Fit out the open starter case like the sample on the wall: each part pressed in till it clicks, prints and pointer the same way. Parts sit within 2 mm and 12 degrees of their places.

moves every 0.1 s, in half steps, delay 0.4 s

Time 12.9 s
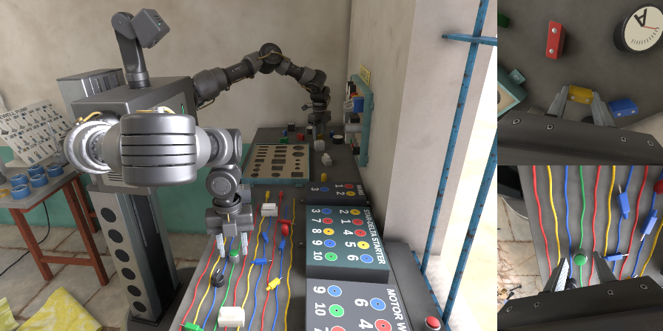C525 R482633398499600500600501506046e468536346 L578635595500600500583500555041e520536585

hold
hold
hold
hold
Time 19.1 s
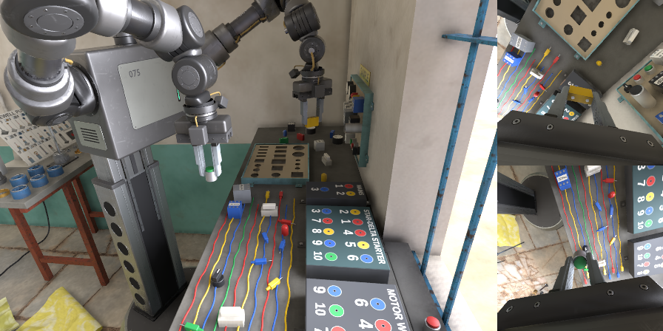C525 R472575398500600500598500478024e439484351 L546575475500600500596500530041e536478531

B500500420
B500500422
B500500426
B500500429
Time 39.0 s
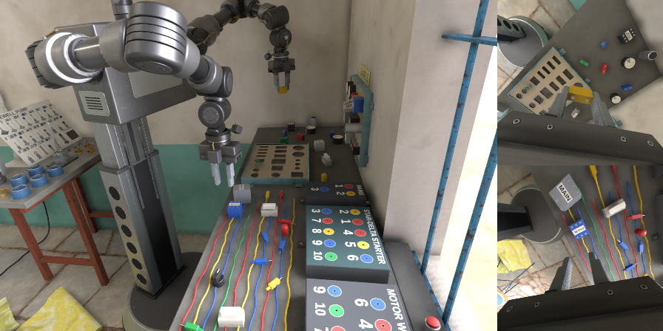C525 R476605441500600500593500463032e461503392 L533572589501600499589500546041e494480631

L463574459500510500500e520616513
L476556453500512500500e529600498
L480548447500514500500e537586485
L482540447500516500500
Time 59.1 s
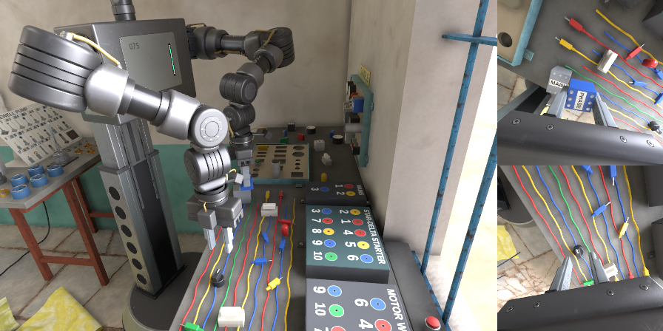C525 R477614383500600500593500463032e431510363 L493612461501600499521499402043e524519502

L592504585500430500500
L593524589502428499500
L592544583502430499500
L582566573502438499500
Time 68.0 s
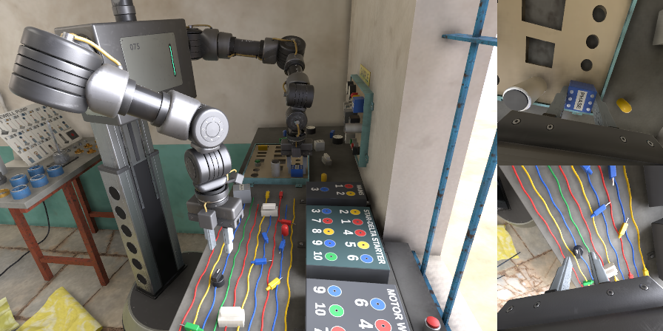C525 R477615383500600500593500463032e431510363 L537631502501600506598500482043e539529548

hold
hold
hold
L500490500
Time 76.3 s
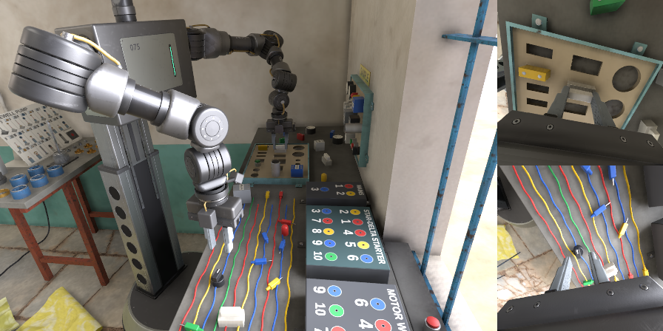C525 R477614383500600500593500463032e431510362 L527629559500600500598500482041e524525610

hold
hold
hold
L500494500
L501480502
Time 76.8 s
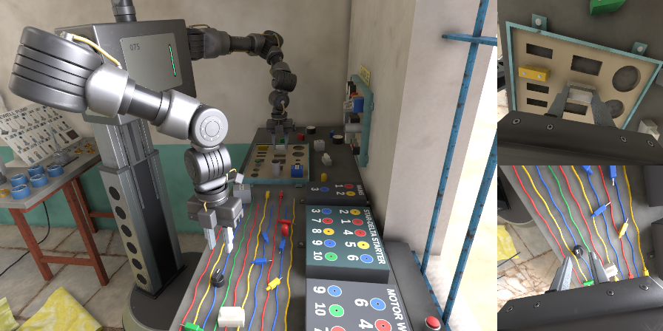C525 R477615383500600500593500463032e431510362 L527629559500600500598500482042e524525610

L505466509500496500500
L518458524500490500500
L533462547500484500521
L551476574500476500500
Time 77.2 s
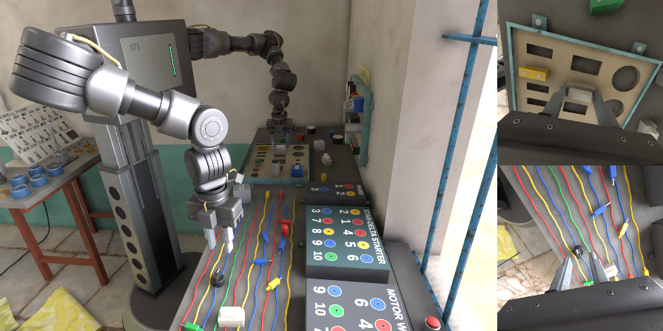C525 R477615383500600500593500463032e431510362 L527629559500600500598500482051e524525610

L563492594500470500500
L570500600500466500500
L570500602502466499500
L572500602502466499500
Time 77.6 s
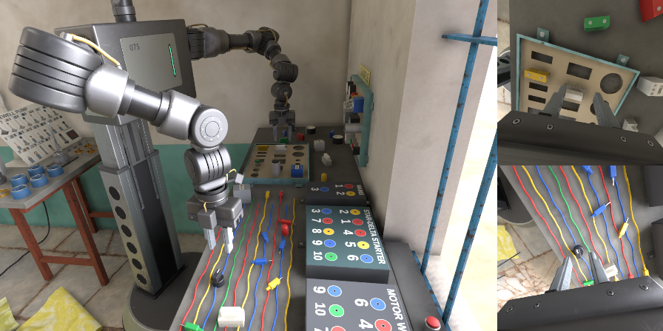C525 R477615383500600500593500463032e431510362 L533621568500600500600500493065e518520618

L570500600502466499500
L570500602499466498500
L570500602499466498500e505494496
L571500604502466499500e516500483
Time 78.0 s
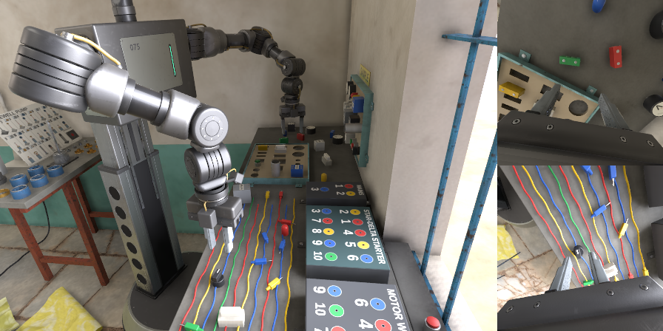C525 R477614383500600500593500463032e431510362 L548621588499600500599501516072e511519625

L569504598502468499500e527506471
L565520591502470499500
L556530577501474498500
L538534551502482499500
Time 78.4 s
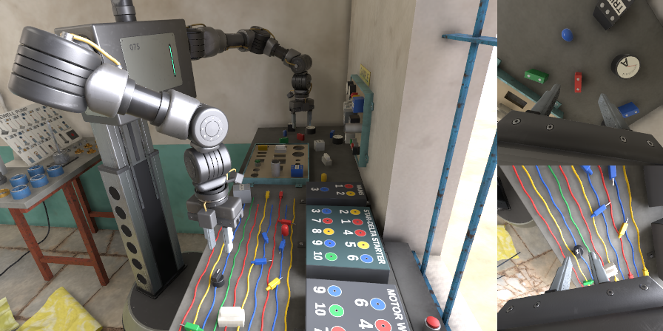C525 R477614383500600500593500463032e431510362 L560621607500600499593501536072e511519625

L519528528502490499500
L507518508
L501508502
hold
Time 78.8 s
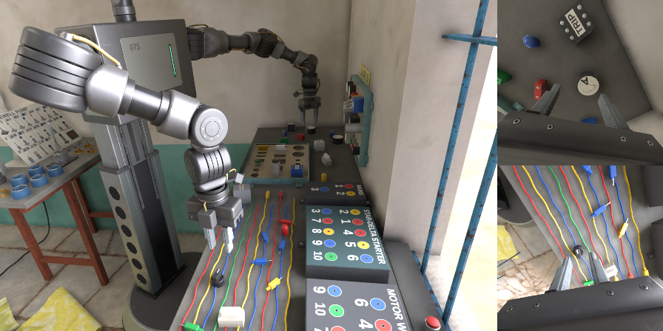C525 R477615383500600500593500463032e431510362 L572625624500600500584500554072e518522618

hold
hold
L499506498
L499514498
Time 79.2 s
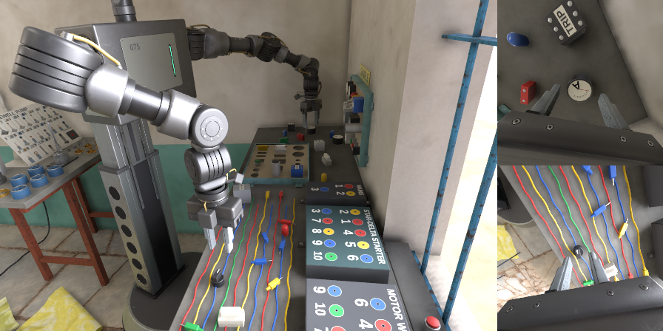C525 R477615383500600500593500463032e431510362 L573628626500600500583500556072e521526613

L499522498
L500526500
L498524501
L500518500500500500468
L500510500
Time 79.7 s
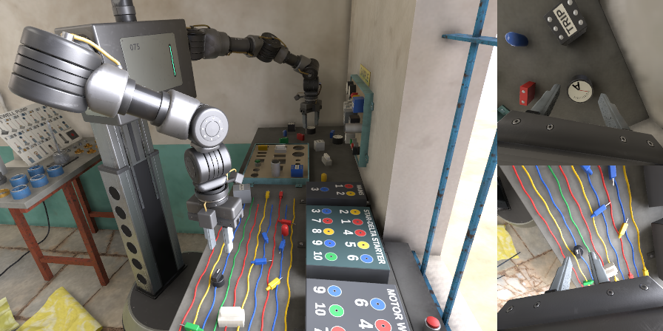C525 R477615383500600500593500463032e431510362 L573629626500600500583500556072e521527613

hold
hold
hold
hold
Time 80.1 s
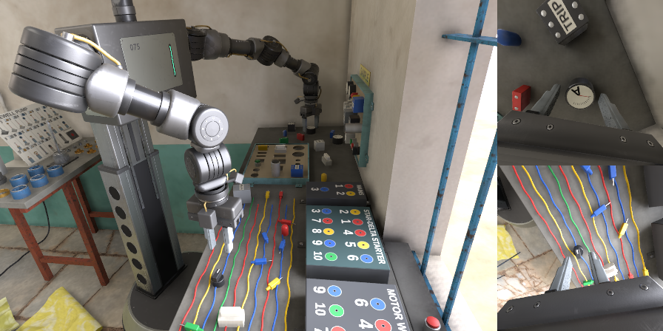C525 R477615383500600500593500463032e431510362 L573634626500600500583500556072e522531611

L500498500
L499486498
L498468494
L491446478
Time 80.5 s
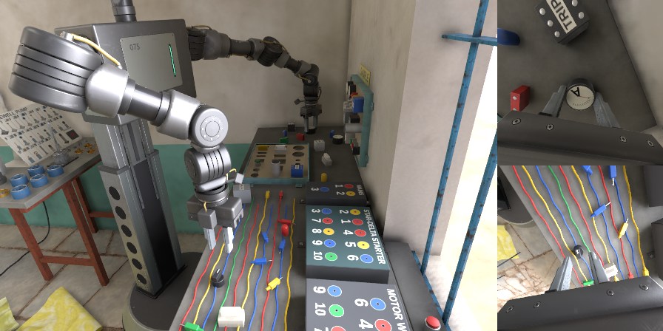C525 R477615383500600500593500463032e431510362 L573634626500600500583500556050e522531610

L482434453500498500500
L470448421500496500500
L462472394498496501500
L458492381498496501500
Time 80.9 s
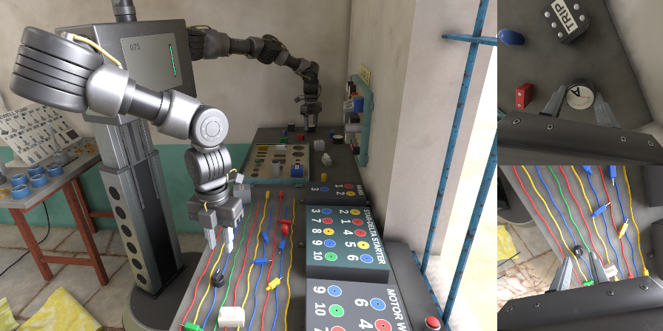C525 R477615383500600500593500463032e431510362 L573631625500600500583500556050e521529612

L457498377498496501500e502492499
L455500376499496502500e512496486
L455500378501494502500e522502475
L453500376501494502500e526504467
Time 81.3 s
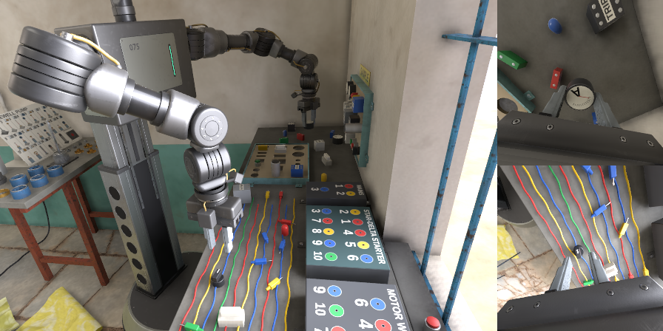C525 R476614383500600500593500463032e431510362 L567622608500600500581499558050e516521620

L455500376500494500500e532502459
L455500378498496501500
L458502379498496501500
L460508389498496501500
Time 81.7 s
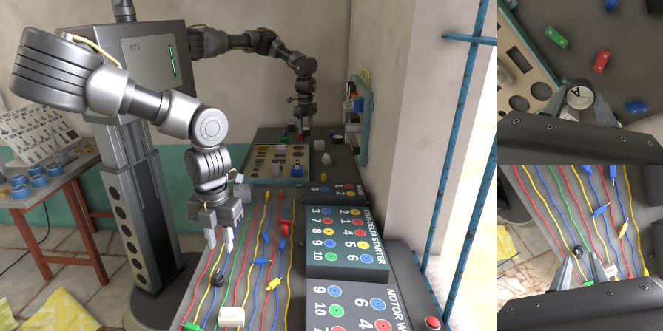C525 R477615383500600500593500463032e431510362 L558622584500600501579499561050e518521618

L465518404500496500500
L477526438
L488528468
L495520491
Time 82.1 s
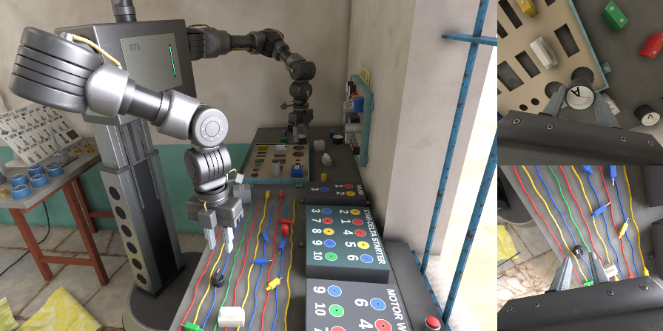C525 R477615383500600500593500463032e431510362 L550622560500600500577500564050e525522608

L498510499
hold
L500500500
hold
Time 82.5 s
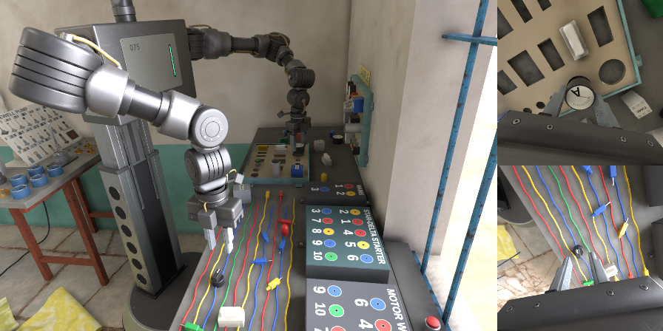C525 R477615383500600500593500463032e431510362 L546628548500600500576500565050e530527598

hold
hold
L500504500
L500508500
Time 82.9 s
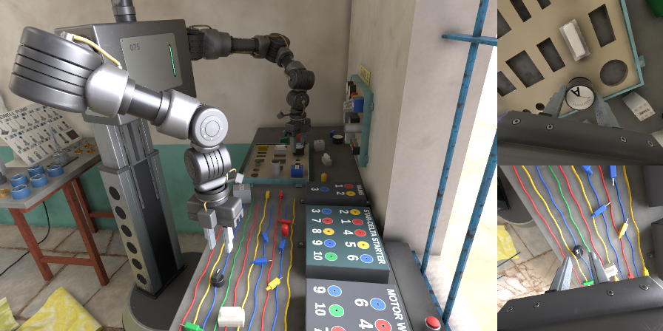C525 R477615383500600500593500463032e431510362 L546628548500600500576500565050e530527598

L500512500
L500516500
L500524500
L500526500e503508491
L500524500
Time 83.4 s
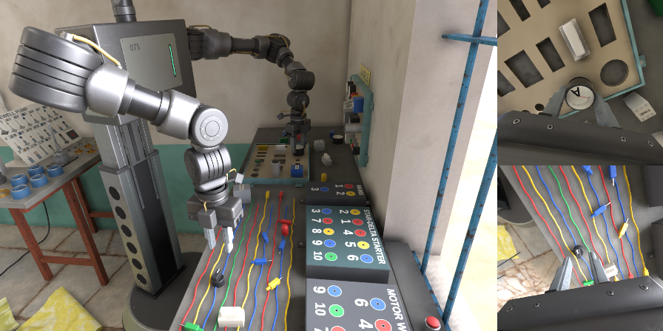C525 R477615383500600500593500463032e431510362 L546629548500600500576500565050e530528598

L500524500
L500512500
L500502500
L500498500
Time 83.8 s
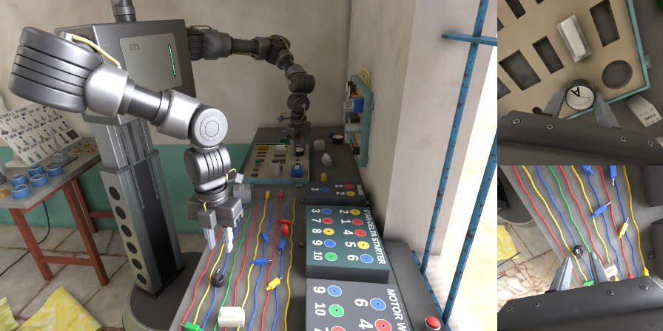C525 R476614383500600500593500463032e431510362 L546631548500600500576500565050e531529596

hold
L500498500
hold
hold
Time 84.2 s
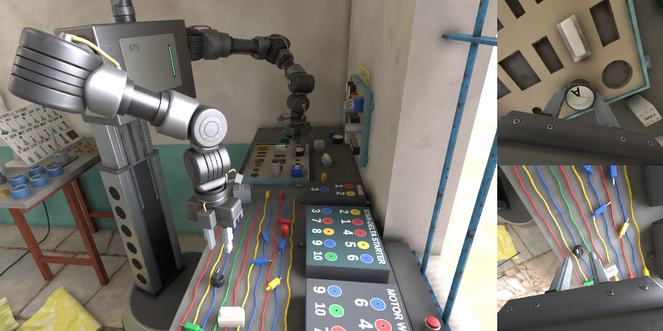C525 R477615383500600500593500463032e431510362 L546631548500600500576500565050e530529597

L500498500500500500511
hold
hold
hold
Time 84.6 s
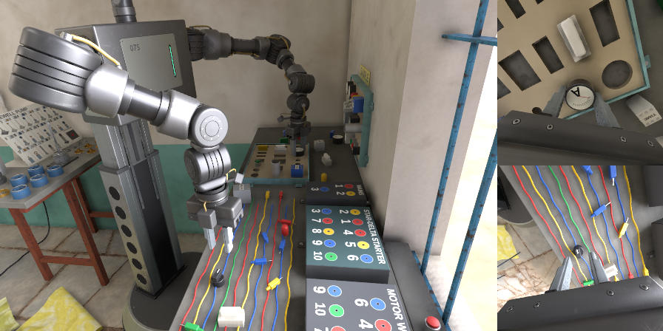C525 R477614383500600500593500463032e431510362 L546632548500600500576500565050e530529597

L500492500
L501476502
L514462511498496499500
L535456525497490497500
L563464544496484495511
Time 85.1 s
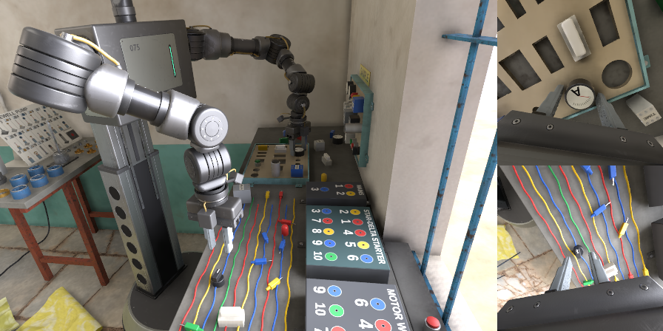C525 R477615383500600500593500463032e431510362 L546631548500600500576500565061e530528597

L590482563495478491500
L608496574495476489500
L611502579495474489500e492496515
L611500579493474490500e497496505
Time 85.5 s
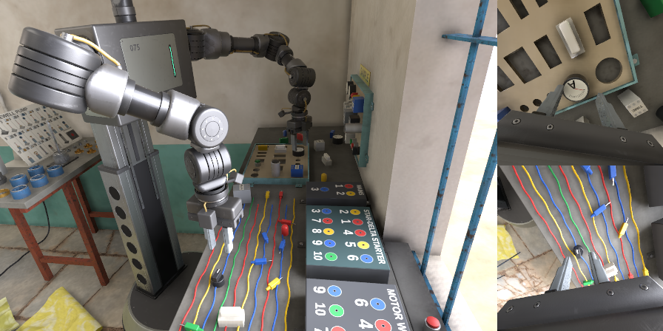C525 R477615383500600500593500463032e431510362 L549625550501600499574500567061e529525600

L613498577492474488500e499504498
L608502576492474488500e508508485
L605506573493476490500
L587514560493480492500
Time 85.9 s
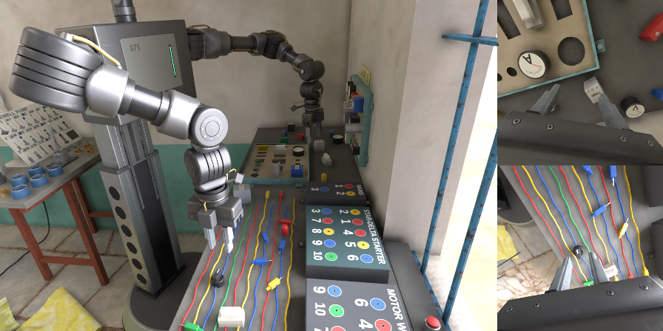C525 R477615383500600500593500463032e431510362 L568623564507600496563498578072e527524605

L557524537496488493500
L529524519498494494500
L511516507
hold
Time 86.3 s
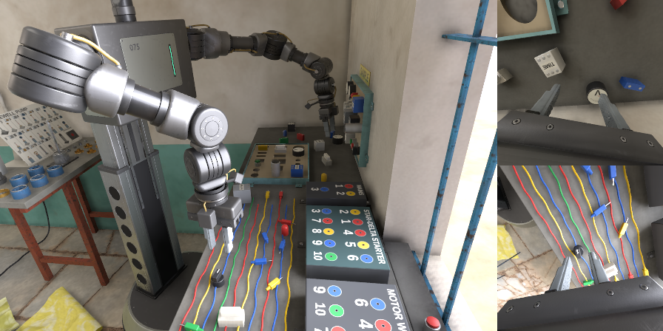C525 R477614383500600500593500463032e431510362 L593623581516598492546500589072e529526600

L499502498500500500500
hold
L500502500
hold
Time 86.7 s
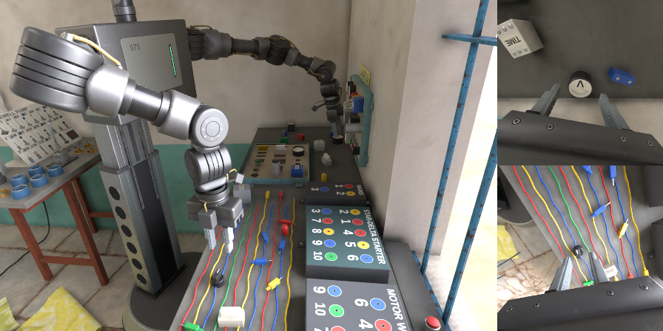C525 R477615383500600500593500463032e431510362 L598627585519598491542500591072e530529597

hold
L499506498
L499514498
L501522498
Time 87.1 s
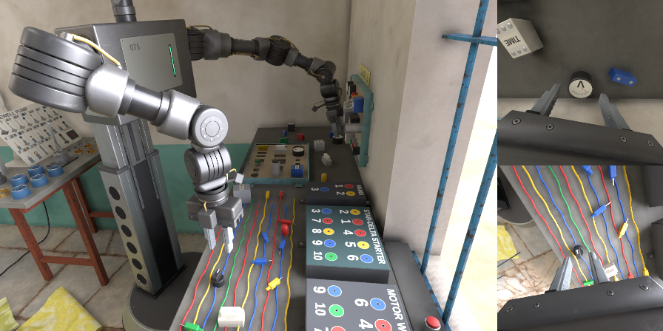C525 R477615383500600500593500463032e431510362 L598627585519598491542500591072e530530597

L502526499
L500524500
L498518501500500500468
L500510500
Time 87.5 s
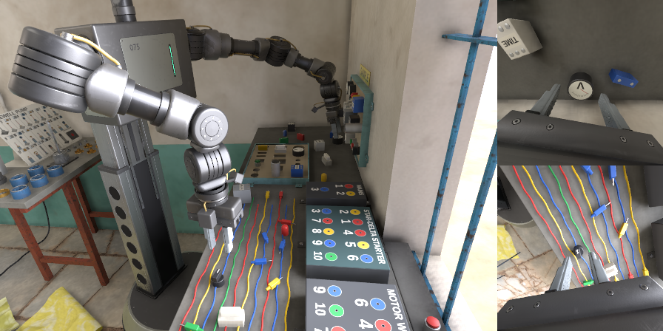C525 R477614383500600500593500463032e431510362 L598629585519598491542500591072e530531596

hold
hold
hold
hold
